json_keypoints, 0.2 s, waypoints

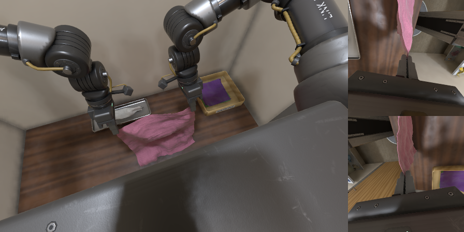R 367 -190 286, -34 -10 -94, 94 -1 -34, 2. L 371 105 292, -34 5 -94, -94 1 34, 2. Base. Camera 110 -21 792, 43 -16 -89, -34 -94 0
{"right": {"points": [407.8, -178.1, 398.0, 357.0, -189.7, 289.4, 377.5, -189.9, 282.0]}, "left": {"points": [411.2, 98.1, 404.6, 360.7, 104.7, 295.4, 381.1, 104.5, 288.1]}, "base": [0.0, 0.0, 0.000]}

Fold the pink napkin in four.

{"right": {"points": [423.4, -178.5, 392.0, 372.2, -190.1, 283.5, 393.7, -190.3, 275.8]}, "left": {"points": [426.6, 97.6, 398.7, 375.9, 104.3, 289.6, 397.3, 104.0, 281.9]}}
